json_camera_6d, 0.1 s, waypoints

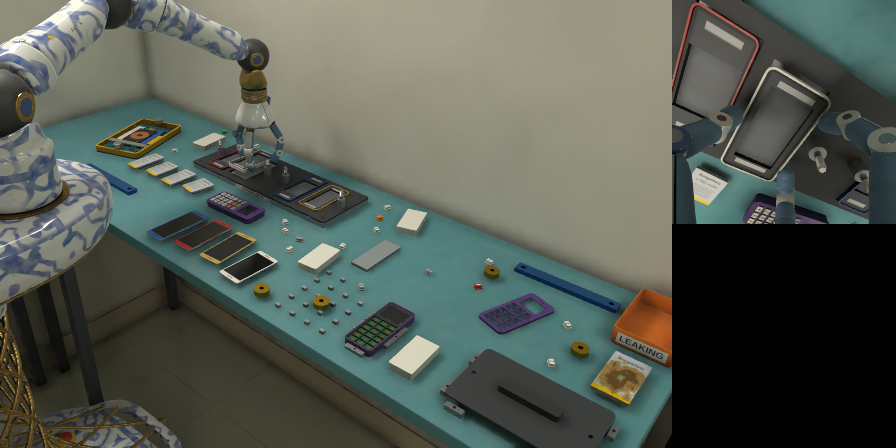R -193 -159 1570, -3 86 50, 76 35 -55, 72, tips 0 -49 147, 35 23 146, -36 23 146. Base. Camera 1516, 2 -86 -51
{"arm": {"position": [-0.193, -0.159, 1.570], "rotation": [0.651, -0.366, 0.665, 0.758, 0.348, -0.552], "gripper": 0.072, "thumb": [0.000, -0.049, 0.147], "index": [0.035, 0.023, 0.146], "middle": [-0.036, 0.023, 0.146]}, "base": [0.000, 0.000, 0.000]}

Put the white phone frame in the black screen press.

{"arm": {"position": [-0.193, -0.159, 1.571], "rotation": [0.651, -0.373, 0.661, 0.759, 0.349, -0.550], "gripper": 0.057, "thumb": [0.000, -0.044, 0.147], "index": [0.032, 0.018, 0.146], "middle": [-0.034, 0.019, 0.146]}, "base": [0.000, 0.001, 0.000]}
